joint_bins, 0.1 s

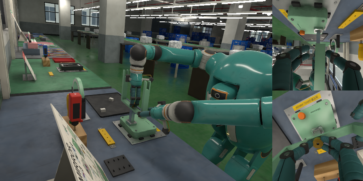R joints 103 45 -68 80 90 -95 -24, 563 -106 153, 1 -1 -100, 17 99 0, 18, tips 0 -19 145, 12 16 146, -12 16 146. L joints 95 62 -87 98 -22 22 11, 542 -2 148, 17 -89 -42, 98 18 1, 40, tips 0 29 145, 12 -28 147, -12 -28 146. Torso joints 438. Base. Camera 862 650 483, -36 -88 -31, -93 35 9

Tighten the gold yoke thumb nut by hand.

128 128 127 129 128 129 174 7 128 128 128 128 128 128 128 128 128 128 128 128 128 128 128 128 79 128 128 128 128 128 128 128 128 128 128 128 128 128
